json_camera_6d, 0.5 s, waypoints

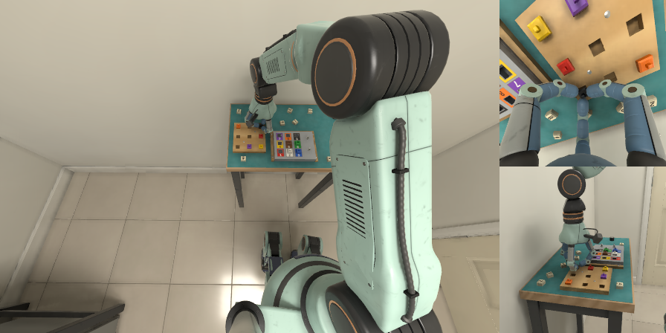R 46 -159 745, 0 42 91, -50 -79 37, 15, tips 0 -16 133, 13 7 133, -13 8 133. Base. Camera 1429, 0 -41 -91
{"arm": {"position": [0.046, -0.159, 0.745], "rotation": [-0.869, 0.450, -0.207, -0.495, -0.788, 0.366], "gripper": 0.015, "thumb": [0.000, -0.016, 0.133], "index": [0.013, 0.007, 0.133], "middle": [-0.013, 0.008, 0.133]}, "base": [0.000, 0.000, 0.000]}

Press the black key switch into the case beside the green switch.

{"arm": {"position": [0.050, -0.165, 0.729], "rotation": [-0.867, 0.451, -0.211, -0.498, -0.787, 0.364], "gripper": 0.000, "thumb": [0.000, -0.011, 0.129], "index": [0.007, 0.004, 0.128], "middle": [-0.006, 0.003, 0.128]}, "base": [0.000, 0.000, 0.000]}
